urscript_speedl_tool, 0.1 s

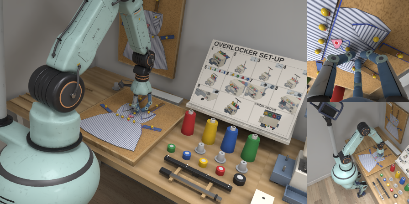R -3 650 1081, 0 100 0, 53 0 85, 14, tips 0 -15 147, 13 8 147, -13 8 146. Base. Camera 668, 5 49 87, 100 -9 0

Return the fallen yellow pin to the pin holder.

speedl(in_tool([0.000, 0.000, -0.070, 0.00, 0.00, 0.17]), a=5)
rq_move(227)
set_thumb([0.000, -0.011, -0.003])
set_index([0.012, 0.000, 0.000])
set_middle([-0.008, 0.000, 0.010])
set_base([0.000, 0.000, 0.00])
